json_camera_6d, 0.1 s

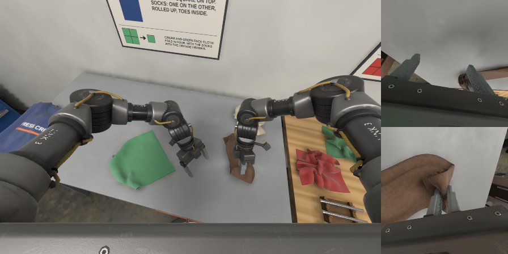R 229 193 720, 3 90 44, 7 44 -90, 12. L 36 172 717, 38 77 51, 67 -61 43, 100. Base. Head 0 54. Camera 1561, 0 -58 -81
{"right": {"position": [0.229, 0.193, 0.720], "rotation": [0.997, -0.055, 0.048, 0.067, 0.436, -0.898], "gripper": 0.012}, "left": {"position": [0.036, 0.172, 0.717], "rotation": [-0.640, -0.181, 0.746, 0.670, -0.607, 0.427], "gripper": 0.100}, "base": [0.000, 0.000, 0.000], "head": [0.001, 0.950]}

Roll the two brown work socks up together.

{"right": {"position": [0.232, 0.200, 0.717], "rotation": [0.999, -0.031, 0.030, 0.039, 0.354, -0.935], "gripper": 0.011}, "left": {"position": [0.037, 0.172, 0.717], "rotation": [-0.640, -0.181, 0.746, 0.670, -0.607, 0.427], "gripper": 0.100}, "base": [0.000, 0.000, 0.000], "head": [0.002, 0.949]}
